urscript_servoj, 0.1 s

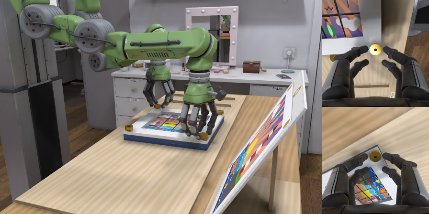R joints -6 28 35 29 143 112 -95, 631 -136 61, 0 0 -100, -44 -90 0, 32, tips 18 -24 147, 18 24 147, -18 24 147, -18 -24 146. L joints -14 -11 25 102 113 156 122, 407 116 61, 0 0 -100, -100 8 0, 32, tips 18 24 147, 18 -24 147, -18 -23 146, -18 24 146. Torso joints 805. Base. Camera 851 -983 400, -35 89 -29, 93 36 -3
servoj([-0.1109, 0.4887, 0.6142, 0.5059, 2.5018, 1.9585, -1.6495]) # right
rq_move(191) # right
set_thumb([0.018, -0.024, 0.147]) # right
set_index([0.018, 0.024, 0.147]) # right
set_middle([-0.018, 0.024, 0.147]) # right
set_ring([-0.018, -0.024, 0.146]) # right
servoj([-0.2480, -0.1931, 0.4385, 1.7808, 1.9640, 2.7297, 2.1336]) # left
rq_move(191) # left
set_thumb([0.018, 0.024, 0.147]) # left
set_index([0.018, -0.024, 0.147]) # left
set_middle([-0.018, -0.023, 0.146]) # left
set_ring([-0.018, 0.024, 0.146]) # left
set_torso([0.805])
set_base([0.000, 0.000, 0.0000])

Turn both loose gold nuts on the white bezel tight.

servoj([-0.0953, 0.4678, 0.6818, 0.4422, 2.5142, 1.9365, -2.1509]) # right
set_thumb([0.018, -0.024, 0.146]) # right
servoj([-0.2604, -0.1921, 0.3979, 1.8317, 1.9265, 2.7716, 2.6057]) # left
set_index([0.018, -0.023, 0.147]) # left
set_middle([-0.018, -0.024, 0.146]) # left
set_torso([0.803])
set_base([0.000, 0.000, -0.0002])
